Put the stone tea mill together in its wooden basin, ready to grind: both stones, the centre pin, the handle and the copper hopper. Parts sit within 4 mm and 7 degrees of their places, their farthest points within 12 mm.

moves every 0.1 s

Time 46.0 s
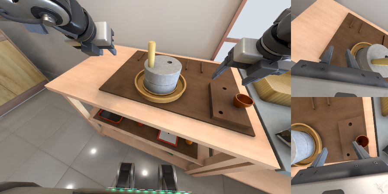C549 R569550317509592538595503470080e625506254 L464539343506571570600497495040e394495279

R547521483495514500500
R538517486496512500500
R528512490497509500500
R514506495
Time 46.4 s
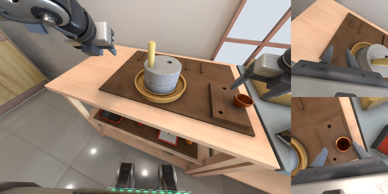C549 R588558310515594529588501452080e630518243 L464539343506571570600497495040e394495279

R505502498
hold
hold
hold
hold
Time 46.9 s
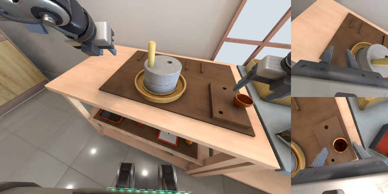C549 R589559309516595528587500451080e630519242 L464539343506571570600497495040e394495279

R501512502500501499500
R502523504501501499488
R502526503
R502522502
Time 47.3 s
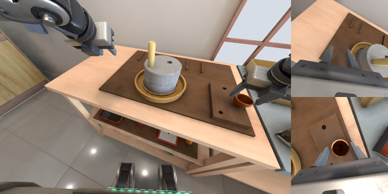C549 R590566311517594529587500450068e630521242 L465539343506571570600497495040e394495279

R501513501
hold
R500500500
R500500500500500500484
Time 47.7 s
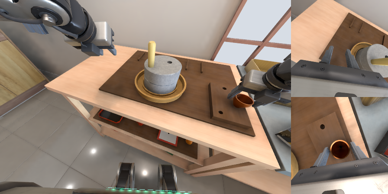C549 R590570311517594529587500450065e630522242 L465539343506571570600497495040e394495279

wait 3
R500500500500500500496
hold
hold
R500488500
R499475501500499500500
